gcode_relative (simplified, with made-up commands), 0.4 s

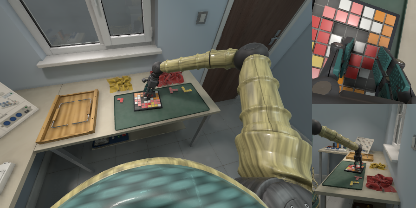R 816 -82 57, 2 38 -92, 100 -5 0, 48. Camera 127 -16 701, 65 -13 -75, -20 -98 0

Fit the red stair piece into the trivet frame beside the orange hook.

G91 G1 X0.7 Y1.6 Z-2.7 A-0.1 B0.1 C0.6 S38.4
